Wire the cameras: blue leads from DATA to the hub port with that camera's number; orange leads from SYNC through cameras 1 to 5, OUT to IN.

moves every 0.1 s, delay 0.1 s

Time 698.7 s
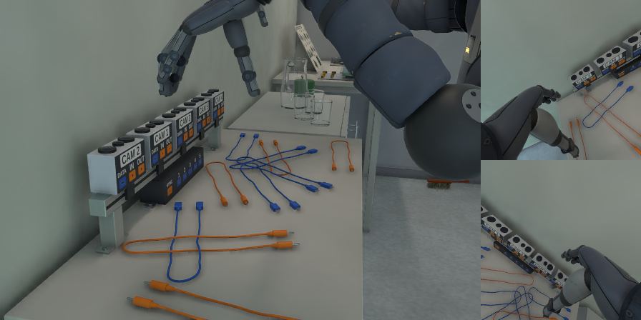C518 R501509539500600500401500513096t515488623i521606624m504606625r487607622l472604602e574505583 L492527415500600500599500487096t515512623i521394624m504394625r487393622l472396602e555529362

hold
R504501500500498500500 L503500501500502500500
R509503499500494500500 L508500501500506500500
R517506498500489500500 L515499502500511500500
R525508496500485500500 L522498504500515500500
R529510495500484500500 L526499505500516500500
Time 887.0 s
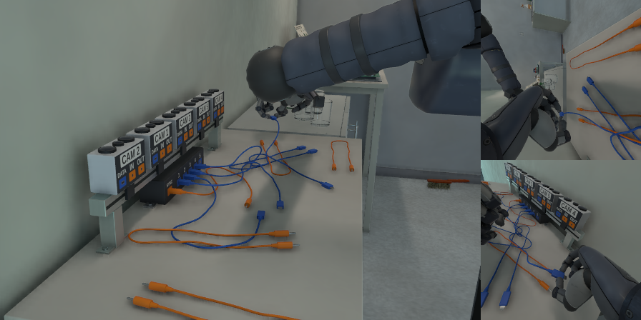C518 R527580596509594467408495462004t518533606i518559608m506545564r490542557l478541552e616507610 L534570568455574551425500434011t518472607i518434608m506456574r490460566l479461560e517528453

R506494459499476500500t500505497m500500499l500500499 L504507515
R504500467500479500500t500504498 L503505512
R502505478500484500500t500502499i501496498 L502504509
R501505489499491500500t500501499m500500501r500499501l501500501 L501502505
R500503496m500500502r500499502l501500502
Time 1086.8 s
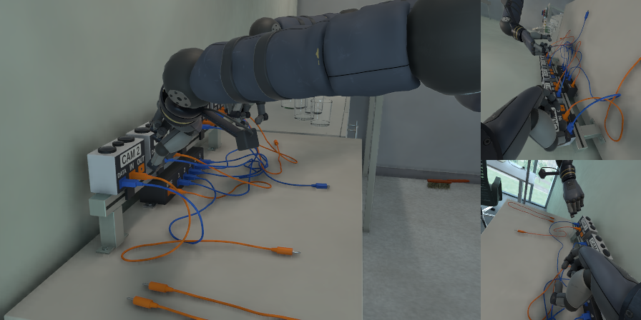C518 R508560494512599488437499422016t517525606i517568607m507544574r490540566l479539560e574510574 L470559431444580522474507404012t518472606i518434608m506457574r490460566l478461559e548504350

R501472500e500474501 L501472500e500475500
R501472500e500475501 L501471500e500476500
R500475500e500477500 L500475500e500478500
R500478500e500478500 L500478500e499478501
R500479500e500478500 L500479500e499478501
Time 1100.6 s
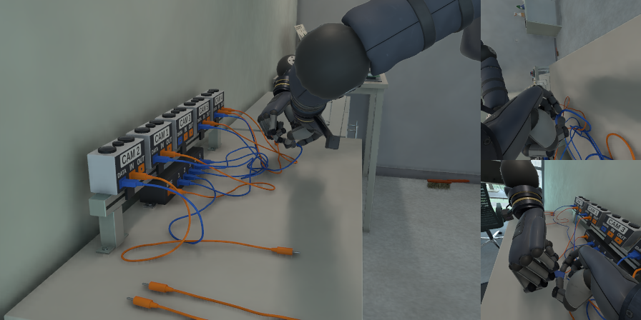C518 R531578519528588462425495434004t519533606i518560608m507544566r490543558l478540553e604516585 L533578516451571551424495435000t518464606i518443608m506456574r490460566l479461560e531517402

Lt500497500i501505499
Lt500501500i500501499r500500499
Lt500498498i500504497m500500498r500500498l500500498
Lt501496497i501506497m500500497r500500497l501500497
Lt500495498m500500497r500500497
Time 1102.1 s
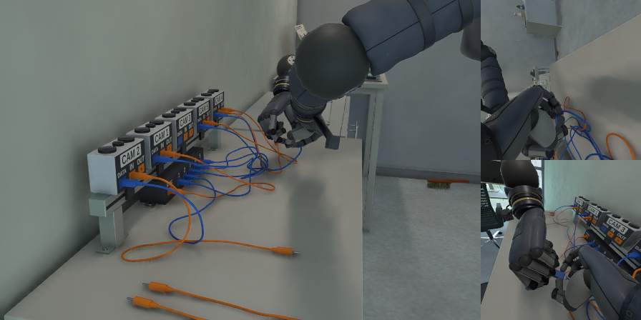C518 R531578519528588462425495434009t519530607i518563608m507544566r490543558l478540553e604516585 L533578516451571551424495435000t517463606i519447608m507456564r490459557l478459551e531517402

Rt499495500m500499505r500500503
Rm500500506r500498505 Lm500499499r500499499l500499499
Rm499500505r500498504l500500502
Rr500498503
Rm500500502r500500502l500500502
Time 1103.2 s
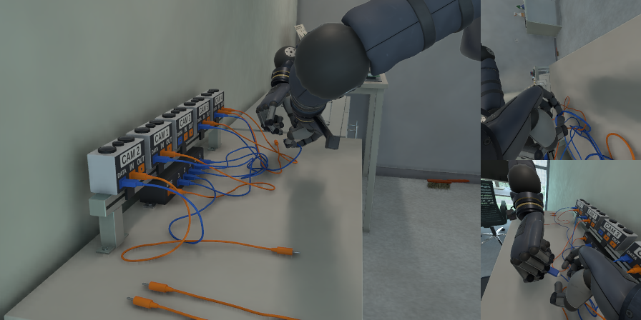C518 R530571527528591468432495427016t518525607i517569607m507544574r490540566l479539559e604512587 L533578516451571551424495435000t517463606i519447608m506455562r490458556l478458550e531517402

R506485545506486506500 L493496490500493499500
R507488545506485506500e505485509 L483493482500487498500
R508491543506485506500e505486508 L469490477500483498500
R509493542505486507500e506489507 L459488477500481498500
R509494541505486507500 L454488478500481498500
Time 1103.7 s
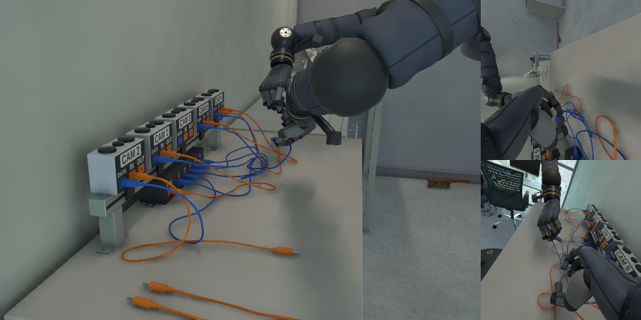C518 R534566552522596485454497411016t518525607i517569607m507544574r490540566l479539559e608505592 L521574507443572539442497419000t517463606i519447608m506455562r490458556l478458550e536521392

R508496535504487506500 L452490481499482499500
R505498523503490505500 L450492483499482499500
R503499512502494503500 L450495486500483499500
R501499504501497501500 L451499488501484499500
L459502493501488499500
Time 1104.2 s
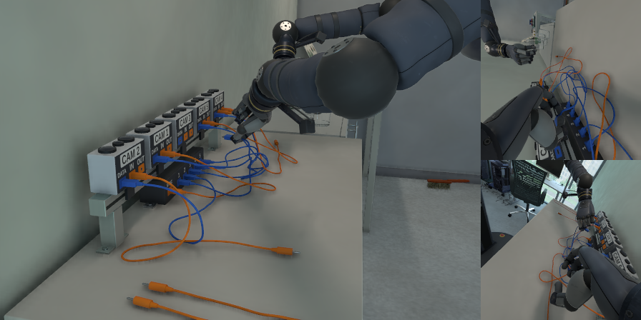C518 R536564563516598492468498405016t518525607i517569607m507544574r490540566l479539559e609503593 L494571497436574519470498405000t517463606i519447608m506455562r490458556l478458550e536520390

L473504498500493499500
L485504501500496500500
L492503501
L497502500
L499500500
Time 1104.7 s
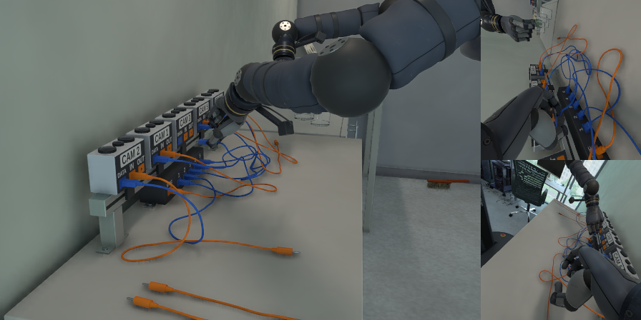C518 R536564563516598492469498405016t518525607i517569607m507544574r490540566l479539559e609503593 L486572497435575514477499403000t517463606i519447608m506455562r490458556l478458550e535520393

L500500500
hold
hold
L494500502498499501500
L488500503495499502500
L486500504494500502500
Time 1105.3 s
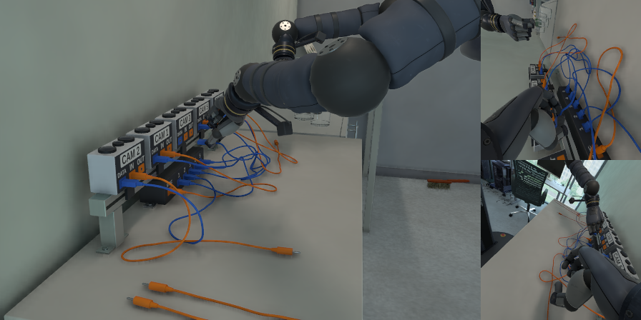C518 R536564563516598492468498405016t518525607i517569607m507544574r490540566l479539559e609503593 L484572497434574512478497402000t517463606i519447608m506455562r490458556l478458550e534520396

L487500503494500502500
L490501503495500501500
L492500502497500501500
L496499501
hold
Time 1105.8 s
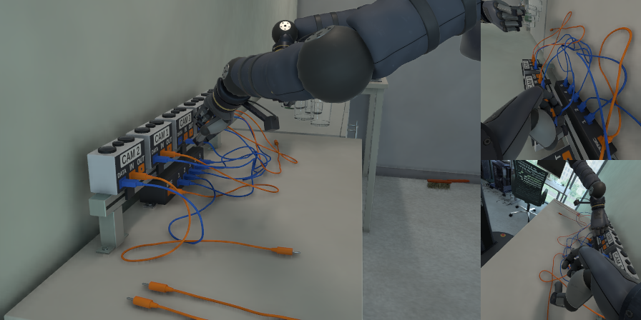C518 R536564563516598492468498405016t518525607i517569607m507544574r490540566l479539559e609503593 L478573499432573506478488403000t517463606i519447608m506455562r490458556l478458550e532517401

R500500500
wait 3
L499500499501499500500
L499501499
hold
L500500500
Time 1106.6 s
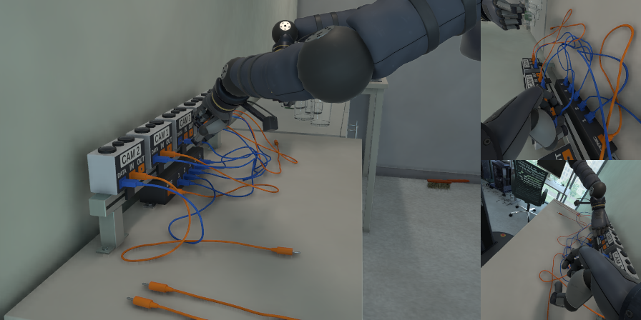C518 R536564563516598492468498405016t518525607i517569607m507544574r490540566l479539559e609503593 L478573498432573506479489403000t517463606i519447608m506455562r490458556l478458550e532518400

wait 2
L498499501
L495499501501500499500
L494499501
L494499500
L494499500500500501500
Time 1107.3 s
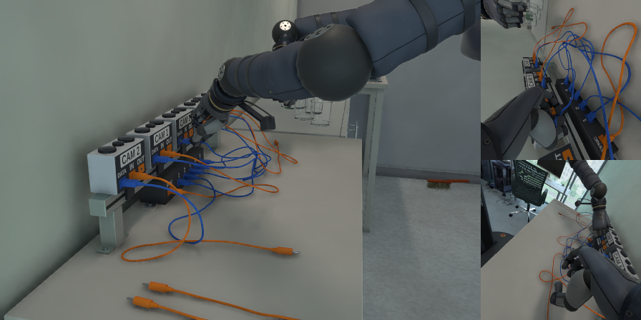C518 R536564563516598492468498405016t518525607i517569607m507544574r490540566l479539559e609503593 L476573499433574507479490403000t518463606i519447608m506455562r490458556l478458550e532517401

L493499500
L493499500
hold
hold
L490499500t500493498i501507497r500499500l500500501
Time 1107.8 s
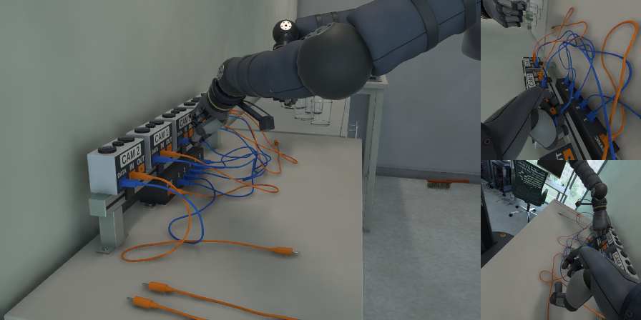C518 R536564563516598492468498405016t518525607i517569607m507544574r490540566l479539559e609503593 L476572499433574507479490403000t518463605i520447607m506455562r490458556l478458550e532517401

L486498500500499501500t500493497i501507496
L484497500
L483497500l501500500
hold
hold
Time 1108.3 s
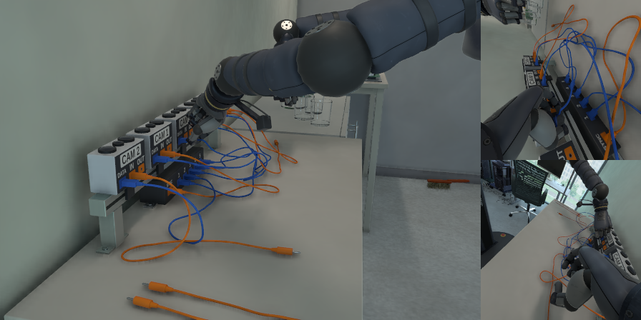C518 R537564563516598492468498405016t518525607i517569607m507544574r490540566l479539559e609503593 L475572499432573507479489403000t519462604i520447606m506455562r490457556l478458551e531516402

L492499500
L498500500500500500500
L502501500
L505501500
L505501499
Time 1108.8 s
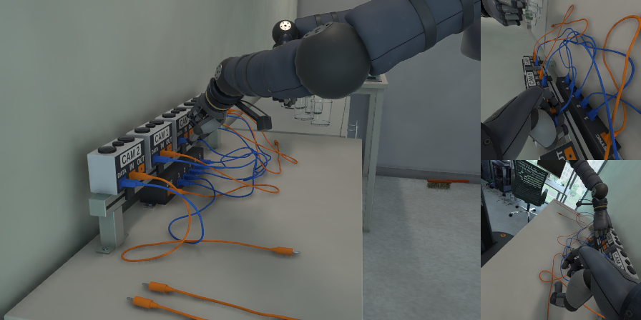C518 R536565563516598492468498405016t518525607i517569607m507544574r490540566l479539559e609503593 L475572499432573507479490403000t518462605i520447607m506455562r490457556l478458551e532517401

Lt501494498i501506497
Lt501497498i500502498m500501503r500501502l500501501
Lt501502500i499496499m500502507r500504504l501501502
Lt501505502i498492500m500501507r500502508l501502507
Lt500506502i498492501m500501508r500501507
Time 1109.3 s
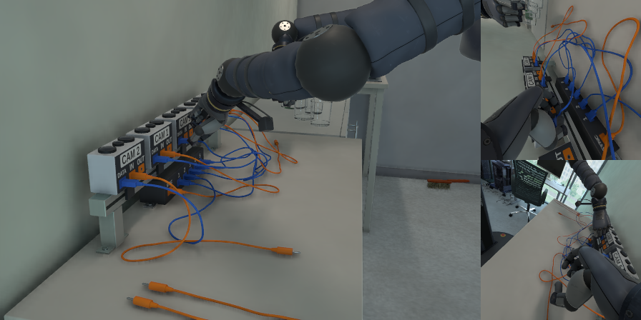C518 R536565563516598492468498405016t518525607i517569607m507544574r490540566l479539559e609503593 L476573499432573507479490403000t517463606i519444607m506456567r490460559l479459553e532517401

Lt500504501i499495501m500500502
Lt500501499m500500502r500500502l500500502
Lt500500499m500500502
Lr500500501l500501501
hold
L501498500
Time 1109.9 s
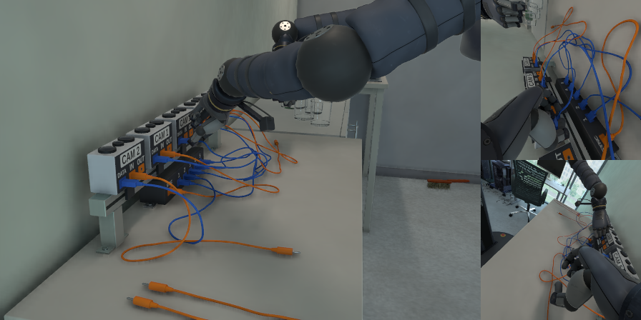C518 R536565563516598492468498405016t518525607i517569607m507544574r490540566l479539559e609503593 L476573499432573507479489403006t518468606i518438608m507457574r490460566l479461559e532517401

L505494499
L510488498
L516482496
L520479494t500504500i500496500
L518483495
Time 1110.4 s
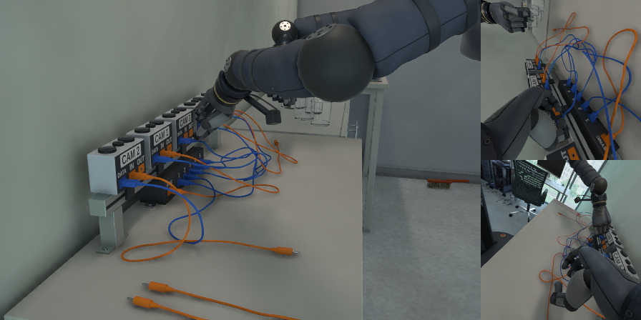C518 R536565563516598492468498405016t518525607i517569607m507544574r490540566l479539559e609503593 L481567498432573507479490403006t517468606i518438608m507457574r490460566l479461559e532516396

L513488497
L506494498
hold
hold
R500497496501497502500t500503500i500497501 L505498498500495497500i500501499
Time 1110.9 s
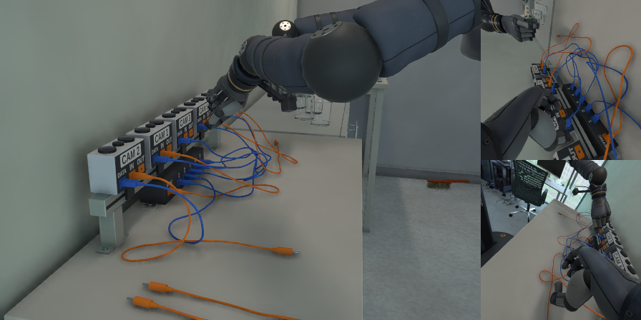C518 R536565563516598492468498405016t518525607i517569607m507544574r490540566l479539559e609503593 L486562496432573507479489403011t518472606i518434608m507457574r490460566l479461559e533516394

R500494491501495505500t499503499i500498500 L511494494500488495500t500497499i500503498m500500499r500500499
R499493484501493508500t500502500i500498500 L516491488500480492500t500498500i500502500m500499500r500499500
R499495477501491509500t500502499i500498499 L517491482501474490500t500498500i500502500r500500499e506509499
R499496473501490508500t500501500i500499500 L516493479502471489500t500496499i500504499m500500498r500500497l500499498e506509499
R498497472501490508500i500497499 L514494477503470490500t500500499i500501500m500500501r500501500l500499500
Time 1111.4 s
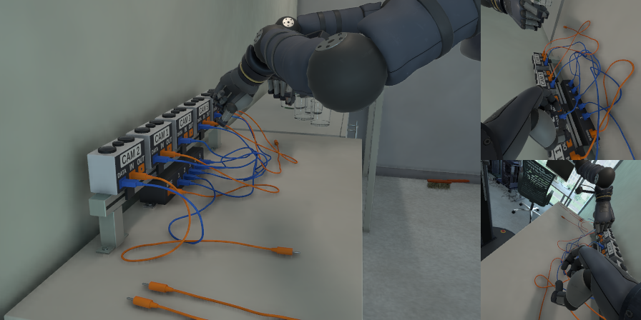C518 R535562555506600495481497402011t517528606i517566607m507544574r490540566l479539559e610503593 L493559490444582488510492401008t518469606i518436607m507456574r490460565l479461559e535520393

R497498472500491508500i500501500 L514496477504470490500t500501501i500499501r500500501l500500501
R497498472499491509500t500499500 L513496477505470490500
R498498471499491508500e496502498 L512497476506470490500t500501501
R499499471499491508500 L512498475507470491500
R498499471499492508500 L512500474508470492500
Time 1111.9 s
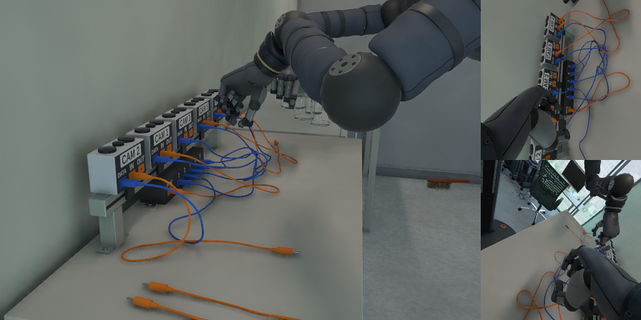C518 R533561540492600495498495400012t517528606i517566607m507544574r490540566l479539559e608505592 L501558476472592473559494420008t518470607i518436608m507456575r490460566l478461560e541527391

R498499471499492508500 L512501474509470493500
R498499471499492508500 L512502475509470494500e514510490
R498500472498491507500 L511502475510470495500
R498501471498491507500 L511503474511470497500
R498501471498492507500 L511505474511470498500
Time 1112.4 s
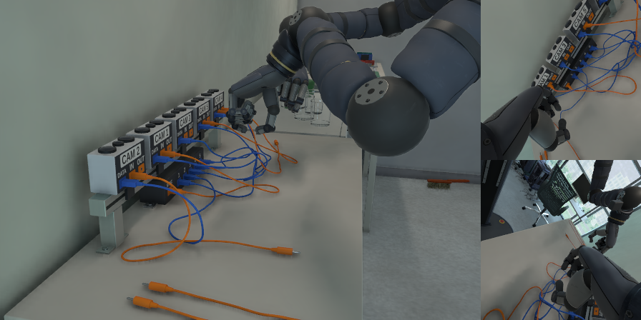C518 R532561525479597490515493401012t517528606i517566607m507544574r490540566l479539559e604509588 L508559463496598482593497463008t518470606i518436608m507456575r490460566l479461560e549533385

R498500471497492508500 L511505474511470499500
R498499472497492508500 L511506474511470500500
R498500472497492507500 L511507475511470501500
R498501471497492507500 L511509475511470503500e525511488
R498501472497492507500e490507491 L510511475511470504500
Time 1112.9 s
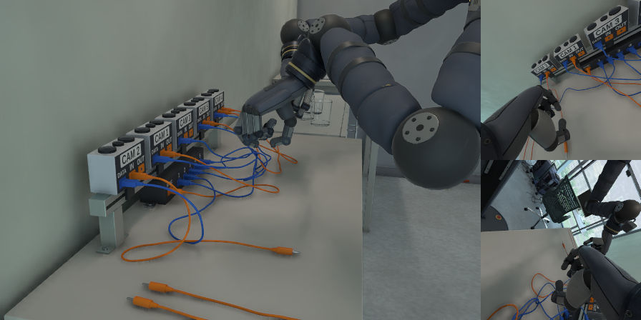C518 R530561509468593481530492405012t517528606i517566607m507544574r490540566l479539559e599514584 L515562450500600503599499517008t518470606i518436608m507456575r490460566l479461560e563540378

R498500472496492507500e491507491 L510512475510470505500
R498500472496492507500e490508489 L510514476509470507500
R499502472496492507500 L510516478508471508500
R498501472495491507500 L510519478508471508500
R498501472495491506500 L509522479507471509500
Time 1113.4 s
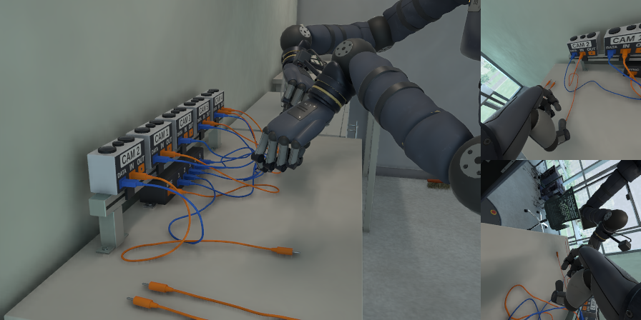C518 R529561493460586470546490412012t517528606i517566607m507544574r490540566l479539559e594519577 L519569438482597517575502566009t518470606i518436608m507456575r490460566l479461560e579546375

R498501473495492506500 L508527481505472510500e529510505
R498501473495492507500 L507531483504473510500e526509508
R498501475494491507500 L506534486503476509500e523510511
R499501478494491506500 L504536490502480508500e519510514
R499501485495493505500 L502531495501486506500e513507513
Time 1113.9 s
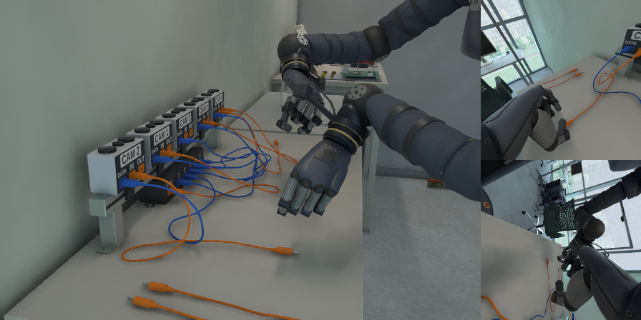C518 R528561478456577454561488421012t517528606i517566607m507544574r490540566l479539559e590525569 L522585428459590511535505594009t518470606i518436608m507456575r490460566l479461560e593552379

R499500491497495503500 L501522498500492503500
L501511500500496501500
R500500499499499501500
hold
hold
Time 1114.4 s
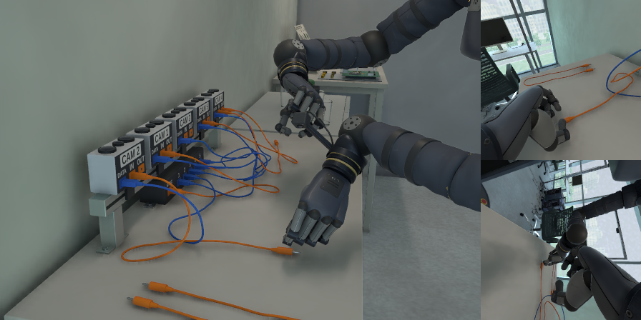C518 R528561475456573448566488426012t517528606i517566607m507544574r490540566l479539559e589526567 L522593427454588507524505597009t518470606i518436608m507456575r490460566l479461560e595553382

L500505500
L500510500
L501516500
L501518500
L501515500500499500500
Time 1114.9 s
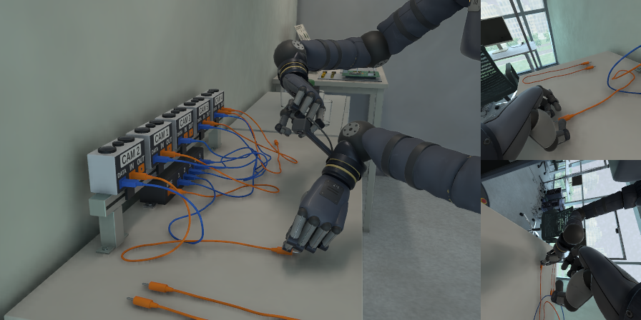C518 R528561475456573448566487426012t517528606i517566607m507544574r490540566l479539559e589526567 L523598427454589506524505597009t518470606i518436608m507456575r490460566l479461560e596553383

L500510500
L500505500
hold
Lt499496501i500505500
hold
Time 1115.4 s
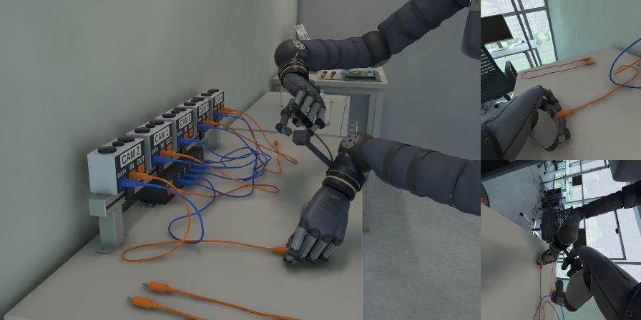C518 R528561475456573448566488426012t517528606i517566607m507544574r490540566l479539559e589526567 L523601427453588506523505597007t519469605i518436608m507456575r490460566l479461560e597554384

Li501505500
Li501505500
Lt499503501i500501500
Lt499500499i500502498m500500499r500500499l500500499
Lt499497498i500504497m500500497r500500497l501500497
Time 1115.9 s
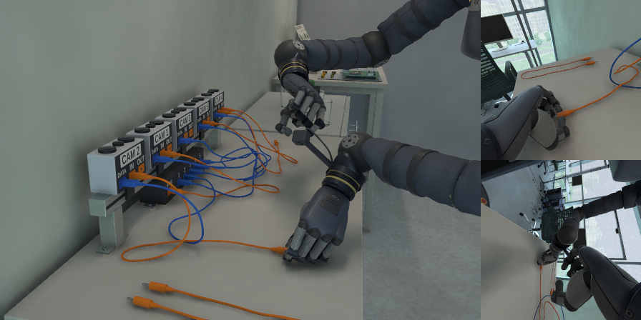C518 R528561475456573448566487426012t517528606i517566607m507544574r490540566l479539559e589526567 L523601427453588506523505597002t519466605i519442608m507456575r490460566l478461560e597554384

Lt499495498i501505497
Lt499496499m500500497r500500497l501499497
Lt499495499i501506498m500500497r500500497
Lm500500497r500500497l500500498
Lm500500497r500500497l500500498
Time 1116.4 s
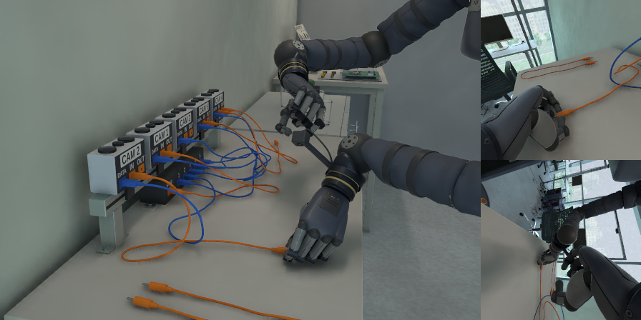C518 R528561475456573448566487426012t517528606i517566607m507544574r490540566l479539559e589526567 L523601427454588506523505597000t519465604i519443607m507456570r490460561l479460556e597554384

hold
R499501499 L500497500500503500500m500500497r500499497l500499498
R499501497 L499488500500507500500e496495487
R499502494 L498477503500514500500m500500497l500499498e493491478
R498503492 L497469506500522500500t501497499i501503499m500500497r499499499e490485469
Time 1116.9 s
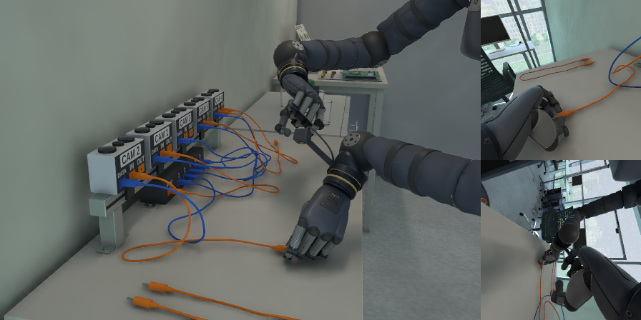C518 R527562474456573448566487426012t517528606i517566607m507544574r490540566l479539559e589526566 L522598428454588509530505595000t518465605i519443607m507456566r490459557l479459553e595552379

R498504491 L497469508500528500500i500503499m500499499r499498500e488480463
R498504491 L496473511500532500500l500500501e486475461
R498505491 L495478513501533500500t500497499m500500502r500499501e484472462
R497505491 L494482513501534500500i501504498m500500501e481469463
R498505492 L494485514501535500500t500495498i501505498m500500499r500500499l500500499e479466466
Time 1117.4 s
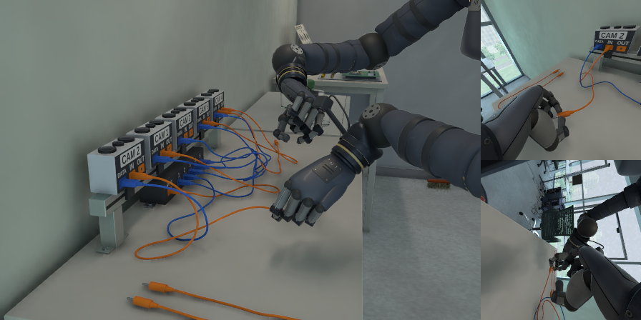C518 R526564469456573448566487426012t517528606i517566607m507544574r490540566l479539559e586528563 L521583434466588532575505566001t518465606i518443608m507456565r490457558l478459553e587539359

R497504491 L494487514500535500500e478464470
R497504491 L494489515501535500500t501494497i501506497e476463474
R498504491 L494491515501535500500t501493497r500499499
R498504492 L493493515501536500500l501499499
R497504492 L493495515500536499500i501507497
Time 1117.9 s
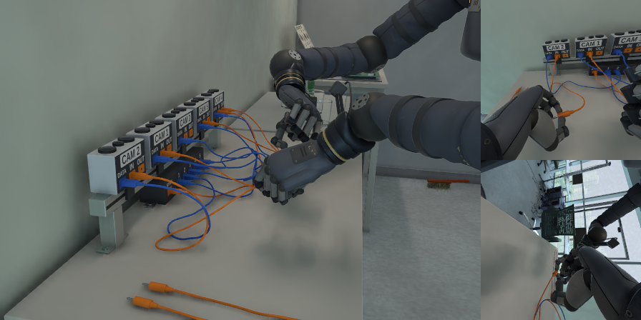C518 R525566464456573448566487426012t517528606i517566607m507544574r490540566l479539559e584529559 L519578443492588546600505507000t519465606i518443608m507455563r490457556l478459551e575520347

R497504492 L494496514500534499500m500499499
R498503492 L494497514501532500500
R499503493 L494499512501530500500
R499503494 L494500510501524500500
R499502495 L495500508501520500500e470477511
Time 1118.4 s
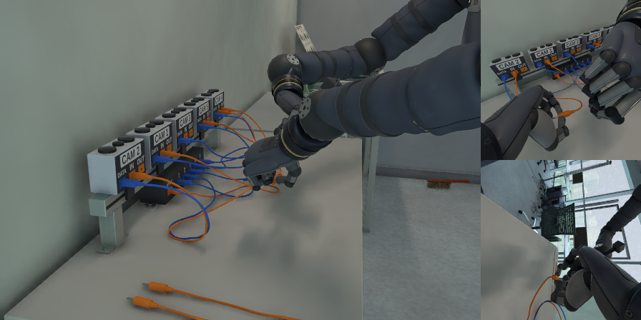C518 R524568460456573448566487426012t517528606i517566607m507544574r490540566l479539559e583530555 L517576450520588543587504450001t519465606i518444608m507454563r490457556l478458551e559507348

R499502496 L497502507500518500500i501506497e472479512
R499502496 L496502505500516500500t501495498i501504498e478486512
R499502497 L498504504500515500500t501496498i501503498m500501501l500500501
R499501497 L499503503500512500500m500501502r500501501l500501501
Lr500501502l500501502
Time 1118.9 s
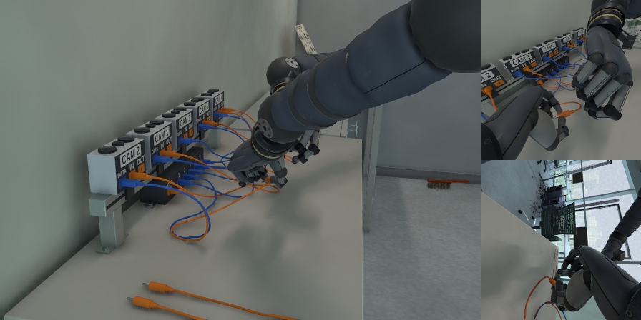C518 R523569458456573448566487426012t517528606i517566607m507544574r490540566l479539559e582531553 L516578452532588535568505427001t519465606i519443608m507455563r490457556l478458551e549502354

L501500501t500497499m500500502
hold
hold
hold
R499503499
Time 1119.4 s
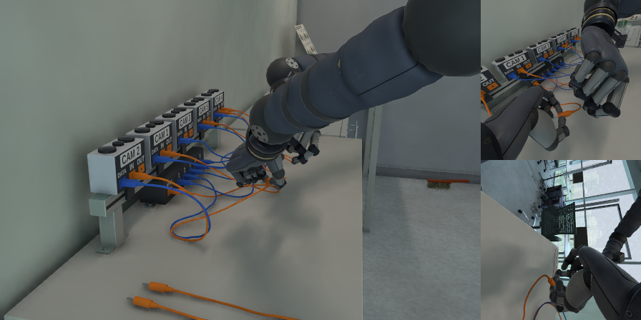C518 R523569458456573448566487426012t517528606i517566607m507544574r490540566l479539559e582531553 L516578452533588534566505425001t519465606i519443608m507455565r490458558l478459553e549502354

R498506498499500501500
R497510497498501502500
R496513496498501503500
R496514496498500503500
R495513496498500503500t500503500i500497500
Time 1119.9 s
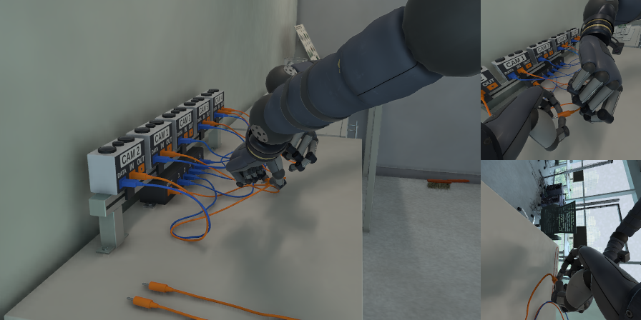C518 R521574456453571447566488426012t517528606i517566607m507544574r490540566l479539559e583534550 L516578452533588534566505425001t519465606i519443608m507455565r490458558l478459553e549502354

R496510497498500502500t500502500i500498500
R498506498t500502500i500498500
R499502499499500501500i500498499
Ri500499500
Rt500501499i500498499
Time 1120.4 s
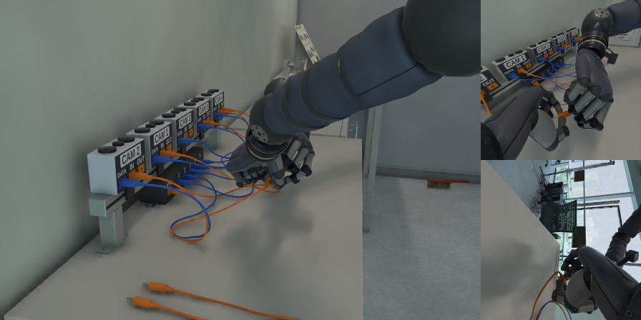C518 R520578455452568445567488426008t517530606i518564607m507544574r490540566l479539559e584536548 L516578452533588534566505425001t519465606i519443608m507455565r490458558l478459553e549502354

Rt501499500i500501500
Rt500500501i500500501
R500501500
R500502500
Re498497502
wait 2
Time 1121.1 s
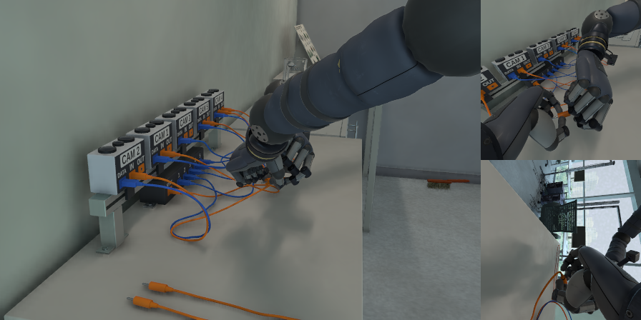C518 R520578455452568445567488426008t517530607i518563608m507544574r490540566l479539559e584535548 L516578452533588534566505425001t519465606i519443608m507455565r490458558l478459553e549502354

hold
Rt500504500i500496500
Rt500503499i500497499
Ri500497500
Ri500498499
Rt500501500i500499500
Ri500498499
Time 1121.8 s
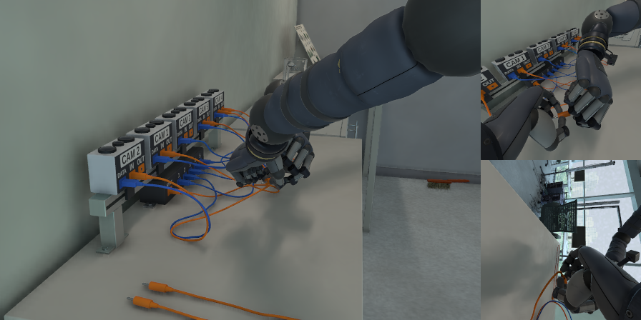C518 R520578455452568445567488426002t517534606i518559607m507544574r490540566l479539559e584535548 L516578452533588534566505425001t519465606i519443608m507455565r490458558l478459553e549502354

Ri500500501
R499499499
R498499499t500503500i500496500
Rt500504500i500495499
Ri501494500
Ri500499500
Rt500500499i500498499
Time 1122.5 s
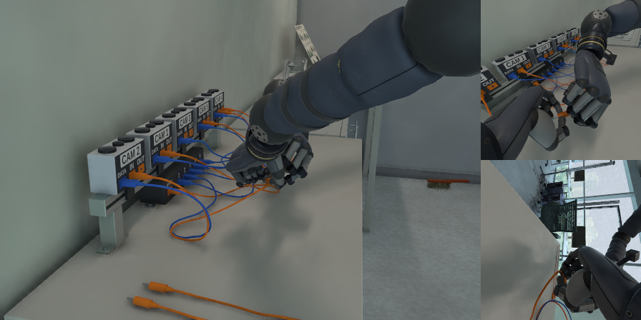C518 R519578454452568445567488426000t517537607i519555609m507544574r490540566l479539559e583535547 L516578452533588534566505425001t519465606i519443608m507455565r490458558l478459553e549502354

Rt501503498i501495497m500500497r500500498l500500498
Rt501504498i501494497r500500497
Rt501504498m500500497r500500497l501500497
Rt501503498i501496498m500500497r500500497
Rt501502499i501497498m500500497r500500497l501501498
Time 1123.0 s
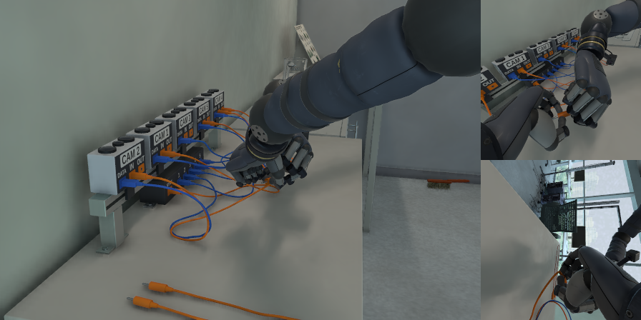C518 R519578454452568445567488426000t517537606i519555608m507544571r490540563l479539557e583535547 L516578452533588534566505425001t519465606i519443608m507455565r490458558l478459553e549502354

Ri500497499m500500497l500500498
Ri500497499r500501498l500501498 Li500502499
Rt500502499l500500499 Lt500499500i500501500
Lt500501500i500499500
Lt500503500i500498500
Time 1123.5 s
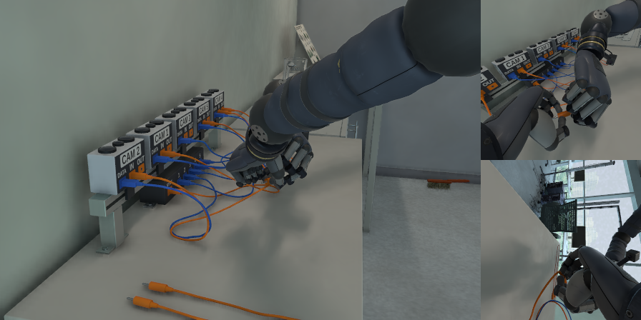C518 R519578454452568445567488426000t517537606i519554608m507544567r490541560l479540554e583535547 L516578452533588534566505425002t519465607i519442609m507455565r490458558l478459553e549502354

Lt500504501i500497499
Lt500505500i500496500
Lt499508501i499491500m500501504r500502503l501501502
Lt499506501m500501505r500501505l501502503
Lt499503499m499500506l500501502
